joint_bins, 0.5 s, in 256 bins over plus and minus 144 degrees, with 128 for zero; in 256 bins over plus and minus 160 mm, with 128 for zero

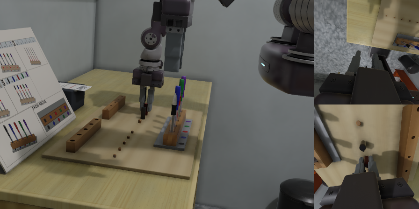R joints -7 46 33 77 1 24 -84, 477 -139 37, 0 0 -100, 100 1 0, 14. L joints 25 -2 34 106 0 41 -24, 347 320 256, 0 0 -100, 1 -100 0, 34. Torso joints 763. Base. Camera 256 1071 369, 15 -96 -25, -98 -17 9

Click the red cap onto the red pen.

127 119 127 134 128 133 129 0 128 128 128 128 128 128 128 92 128 128 128 128
